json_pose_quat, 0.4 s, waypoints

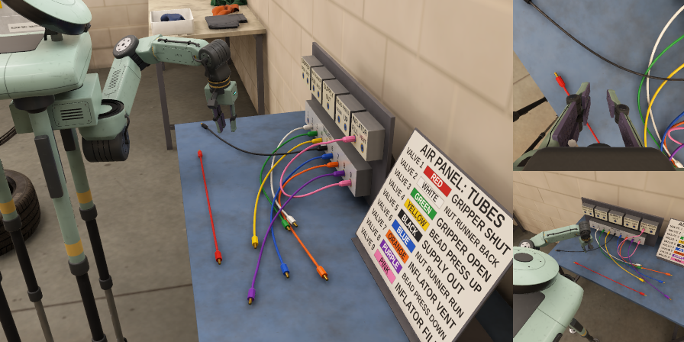R 584 95 132, 11 18 -98, 88 -48 1, 28. Base. Camera 431 -1401 800, 14 86 -49, 98 -18 -4
{"arm": {"position": [0.584, 0.095, 0.132], "rotation": [0.050, -0.857, -0.505, -0.091], "gripper": 0.028}, "base": [0.000, 0.000, 0.000]}

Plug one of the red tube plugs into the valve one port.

{"arm": {"position": [0.499, 0.144, 0.110], "rotation": [0.071, -0.717, -0.689, -0.073]}}
